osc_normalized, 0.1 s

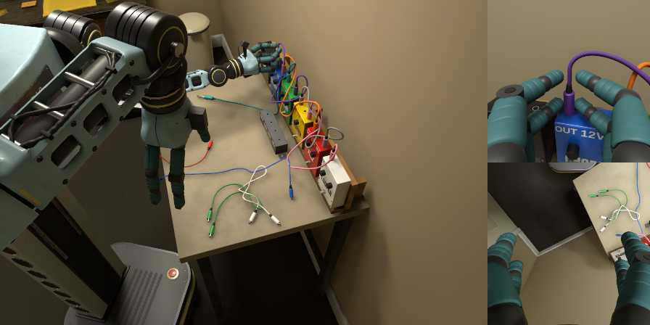R 410 -31 445, 0 0 -100, 0 100 0, 112, tips 19 -66 131, 19 66 131, -19 66 131, -19 -66 131. L 443 676 170, 76 64 3, 65 -76 -1, 12, tips 19 15 130, 19 -13 130, -19 -14 130, -19 15 130. Base. Camera 604 -349 888, -17 60 -78, 97 23 -4

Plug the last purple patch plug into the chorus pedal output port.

[0.000, 0.000, 0.000, 0.000, 0.000, 0.000, -1.00, 0.000, 0.000, 0.000, 0.000, 0.000, 0.000, 0.000, 0.000, 0.000, 0.000, 0.000, 0.000, 0.001, -0.002, 0.016, 0.000, 0.000, 0.000, 0.68, 0.000, 0.006, 0.004, 0.000, -0.010, 0.002, 0.000, -0.007, 0.004, 0.000, 0.008, 0.004, 0.000, 0.000, 0.000]
